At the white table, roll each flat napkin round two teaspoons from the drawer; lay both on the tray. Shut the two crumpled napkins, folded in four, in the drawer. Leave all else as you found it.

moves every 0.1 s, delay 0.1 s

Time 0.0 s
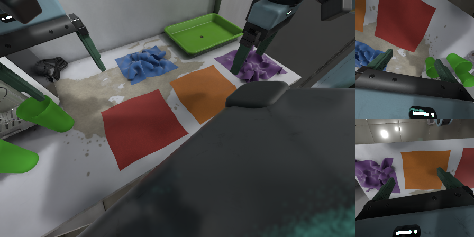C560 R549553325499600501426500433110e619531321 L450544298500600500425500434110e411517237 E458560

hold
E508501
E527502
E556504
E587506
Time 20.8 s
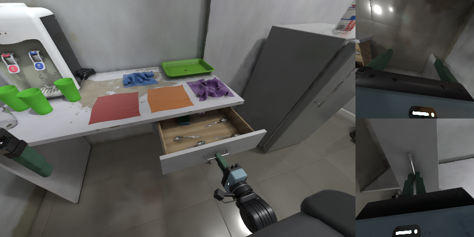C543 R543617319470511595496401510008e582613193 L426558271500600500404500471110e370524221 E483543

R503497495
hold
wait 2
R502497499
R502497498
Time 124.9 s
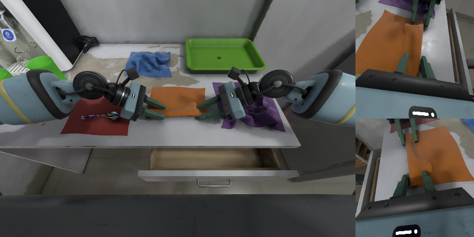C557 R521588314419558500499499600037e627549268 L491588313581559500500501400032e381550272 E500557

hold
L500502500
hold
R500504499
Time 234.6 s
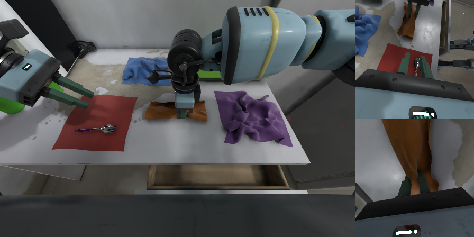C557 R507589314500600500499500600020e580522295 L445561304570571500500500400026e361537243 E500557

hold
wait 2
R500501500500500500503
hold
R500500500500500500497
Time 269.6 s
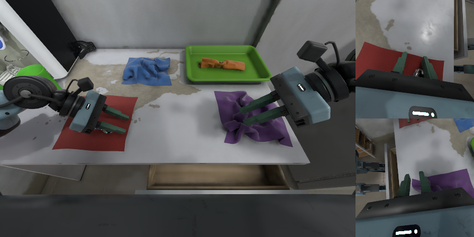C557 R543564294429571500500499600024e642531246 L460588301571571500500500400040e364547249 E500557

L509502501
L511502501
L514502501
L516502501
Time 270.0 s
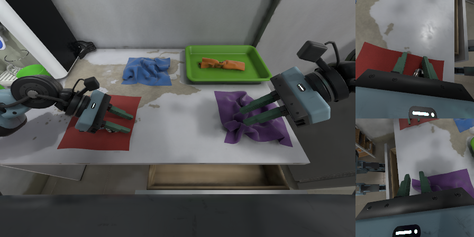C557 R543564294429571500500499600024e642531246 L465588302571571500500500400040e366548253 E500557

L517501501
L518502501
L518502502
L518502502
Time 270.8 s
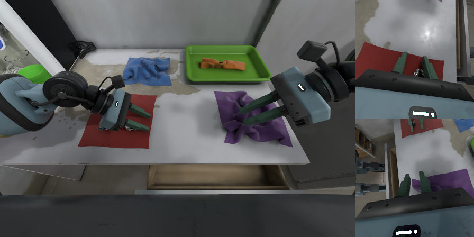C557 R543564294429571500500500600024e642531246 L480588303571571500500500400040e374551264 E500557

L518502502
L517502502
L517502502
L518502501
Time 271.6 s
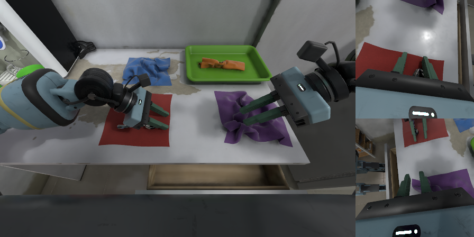C557 R543564294429571500500500600024e642531246 L495588305571571500500500400040e385554275 E500557

L518502502
L517502501
L517502501
L518502502
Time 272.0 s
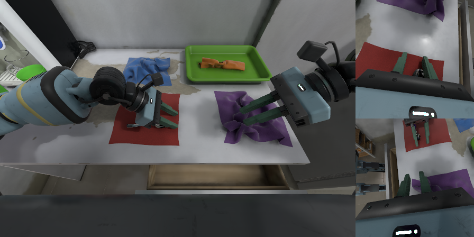C557 R543564294429571500500500600024e642531246 L503588305571571500500500400040e392555279 E500557

L518502502
L518502502
L518502501
L517502502
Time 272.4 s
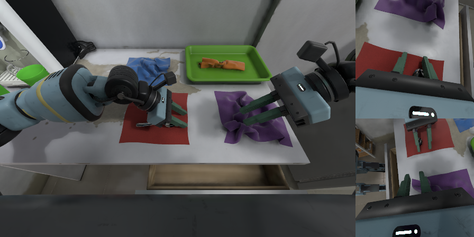C557 R543564294429571500500499600024e642531246 L511588306571571500500500400040e398556284 E500557

L517502502
L518502502
L518502502
L517502501
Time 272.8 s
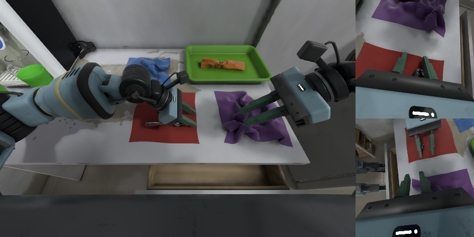C557 R543564294429571500500500600024e642531246 L519588307571571500500500400040e405557287 E500557

L516502501
L515502502
L513502502
L509502501
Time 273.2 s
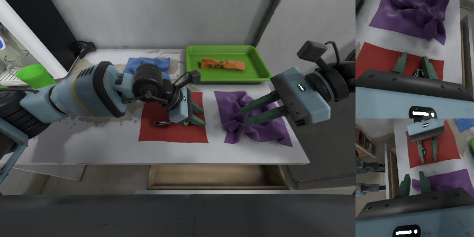C557 R543564294429571500500500600024e642531246 L525588308571571500500500400040e411557289 E500557

L506502500
L504502500
hold
hold
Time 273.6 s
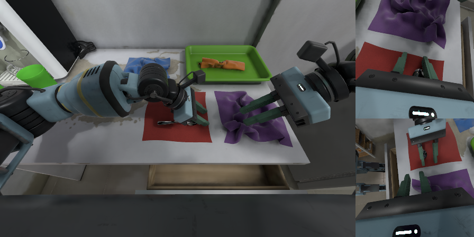C557 R543564294429571500500499600024e642531246 L527588308571571500500500400040e413557290 E500557

hold
R498501500 L499498500
R495502500500500501500 L499494500
R492504499 L498486499
R489505498499500501500e497497507 L494481497500499500497
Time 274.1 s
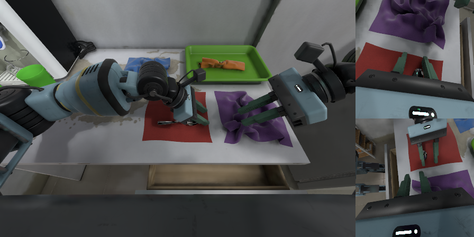C557 R541565294429570500500500600024e642532247 L526585307571571500500500400040e413556290 E500557

R486506497499500502500 L485484494501499499500
R484507498500500502500 L476491491500500498500
R482509498500500502500 L469496488500500497497
R482510497500500503500 L466497487500500497500
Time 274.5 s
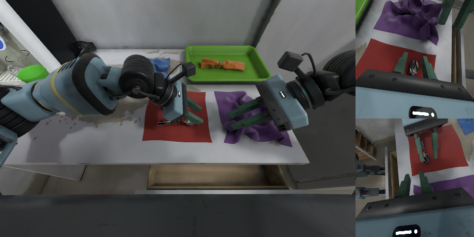C557 R535569293427568499499500600024e640532252 L517581304572569501501501400034e402554286 E500557

R483512497500500503500 L464497486500501498497
R485514498500500503500 L464497486500501498500
R487516498500500503500 L464498486499500497497
R488517498500500502500 L464499486499500497500e464496471
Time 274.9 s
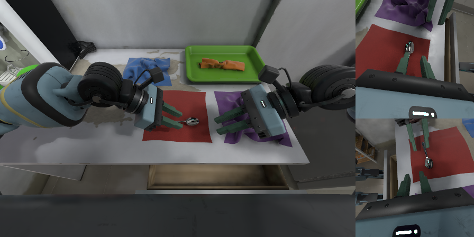C557 R528575292424565499499501600024e637535256 L500579298575566501501500400028e386555275 E500557

R489517499500500502500e495503509 L466502488500500497496
R490515499500500502500e495503508 L470507490500500497500
R492512499500500502500 L476511492
R493512498500500502500 L481512495500501498500
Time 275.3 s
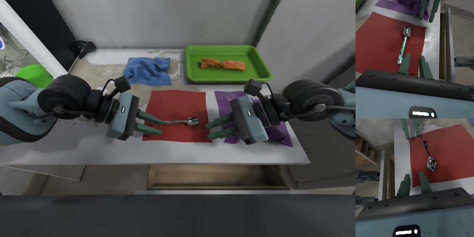C557 R523581291422562499499501600024e635537260 L487582293578563501501501400024e374554262 E500557

R495508499 L486509497
R497505500 L491507498
hold
L499501500
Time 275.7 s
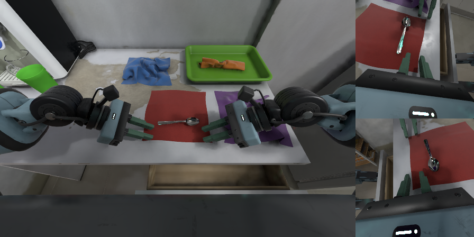C557 R522584291421562499499500600024e635538261 L483585292579562501501501400024e370554257 E500557

hold
hold
R500503501 L500502500
R500506501500500499500 L500505501499500501500
R500507501500500498500 L500506501499500502500
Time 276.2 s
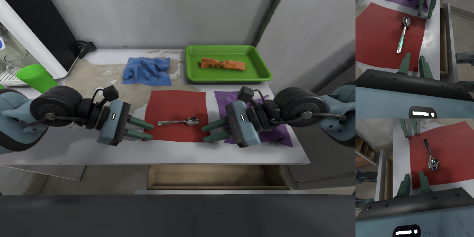C557 R522585291421562499499500600024e634539261 L483585292578562501501500400024e370554257 E500557

R500506502501500497500 L500505501499500502500
R500504501 L500503501500500502500
hold
L501500500500500500500
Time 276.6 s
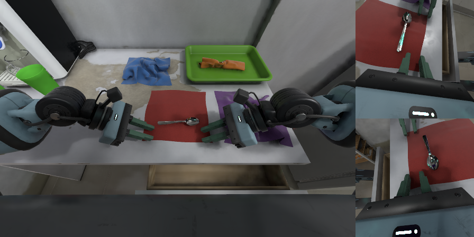C557 R522587292423564500499500600024e634539262 L483587293577564500501500400024e371555258 E500557

hold
hold
R500501500 L500501500
L500502499
R500502500 L500502500
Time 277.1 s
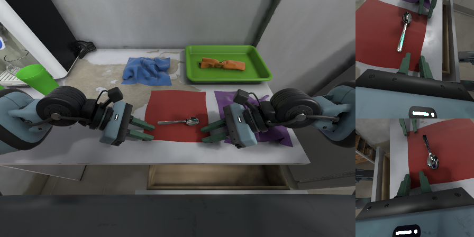C557 R522587292423564500499500600024e634539262 L483587293577564500501500400024e371555258 E500557

R500502500 L499502500
R500502500 L500502500
R500502500 L500502500
R500502500 L500502500
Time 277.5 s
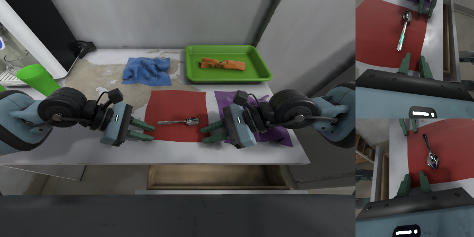C557 R522588292423564500499500600024e634539262 L483588292577564500501500400024e371555258 E500557

R500502500500500500497 L500503500500500500497
R500502501 L500502501
R500502503500500500497 L499502502500500501497
R500502503 L500502503
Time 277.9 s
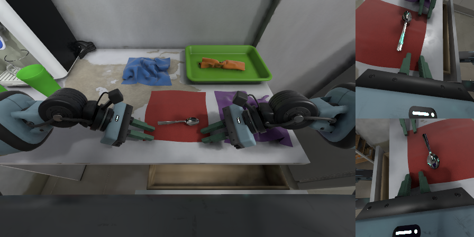C557 R521588292423564500499499600018e633539262 L483588293577564500501500400018e371555258 E500557

R500502503499500499497 L500502503500500500497
R500502503 L500502503
R500502503500500500497 L499502503500500501497
R500502503 L499503503
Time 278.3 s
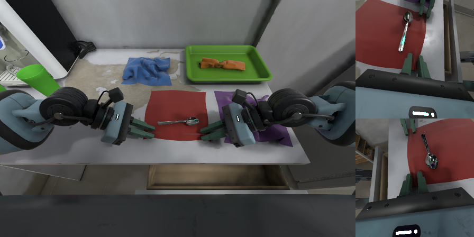C557 R521588293423564499499500600012e633540263 L483588294577564500500500400012e372555259 E500557

R500502503500501499497 L500502503500500500497
R500502502
R500502501500500500497 L500502501499500501497
hold
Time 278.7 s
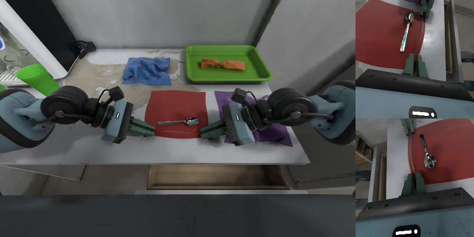C557 R521588294423564500500500600003e633540263 L483588295577564500500500400003e372556259 E500557

R500502500500500499497 L500502500500500500497
R500502500500500499500
hold
L500502500500499501506
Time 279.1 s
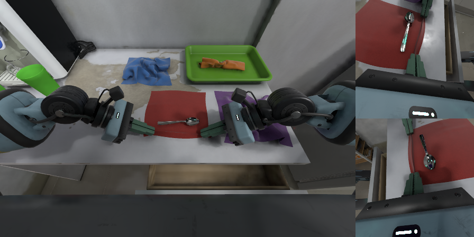C557 R521588294423564500500500600002e633540263 L483588295577564500500500400002e372556259 E500557

hold
R500502500500500500506
hold
hold
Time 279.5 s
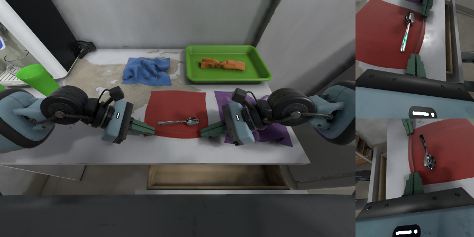C557 R521588294423563500500500600002e633540263 L483588295577564501501500400002e372556259 E500557

L500502500499500500500
R500501501499499499500 L500501501498500500500
R500499501497499499500 L500499501497501501500
R500497501497500499500 L500498501497501501500
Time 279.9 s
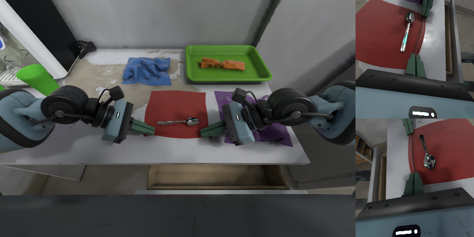C557 R521588294423564499499501600002e633540263 L483588295577564499501498400002e372556260 E500557

R500495502497500499500 L500496501497500500500
R500494502496500500500 L500494502496500500500
R500494502495500500500 L500493502495500500500
R501494502494500499500 L500494502494500500500
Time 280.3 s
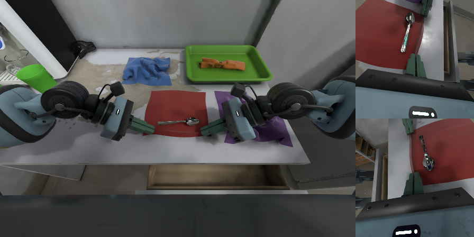C557 R521586295423564495499507600002e632539264 L483586295576564495500493400002e373555261 E500557

R501494503495500499500 L500495503495500500500
R500496503495500500500 L499495503495500500500
R500497503495500500500 L500496503495500500500
R500497504495500500500 L500497504495500500500
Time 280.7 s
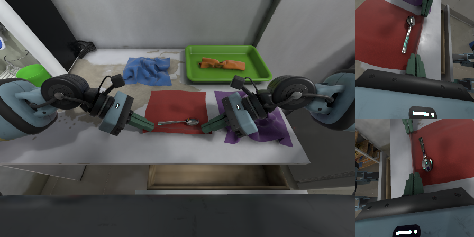C557 R522584296424564490499515599002e631539266 L483584297577564490500484401002e374555263 E500557

R500496505495500500500 L500497505494500500500
R500497505494500500500 L500497505494500500500
R500497504494500500500 L500497504495500500500
R500497504495500500500 L500497505495500500500
